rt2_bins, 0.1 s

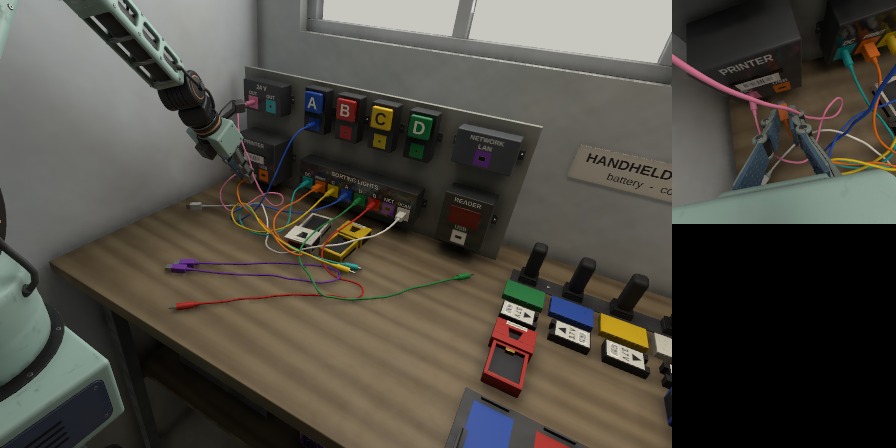R 658 260 885, 58 1 -82, 2 -100 0, 16. Base. Camera -11 -394 1307, 75 42 -52, 53 -84 8

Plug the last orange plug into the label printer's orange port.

0 130 128 127 128 128 128 239 128 128 128
